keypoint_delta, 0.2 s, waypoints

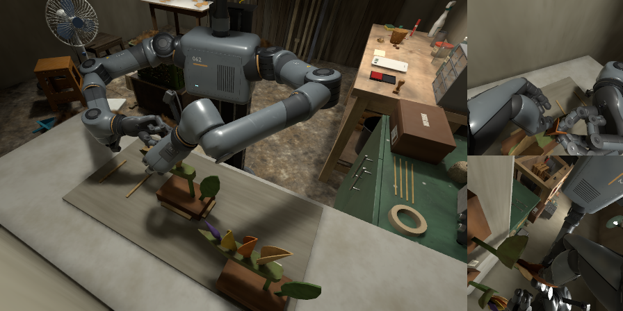R -178 458 492, 69 5 -72, 72 -3 69, 0, tips 16 40 123, 24 51 125, 6 53 124, -14 42 56. L -189 463 446, -30 74 60, 62 -32 71, 14, tips 17 -32 123, 25 -62 125, 6 -62 124, -13 -40 67. Base. Camera 691, 3 71 70, 100 -4 0

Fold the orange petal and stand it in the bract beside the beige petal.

R501506500499498499499499499t503520491i499488495m500493496r500499500 L500500500504499503498502496t500500500i500500500m500500500r500500500
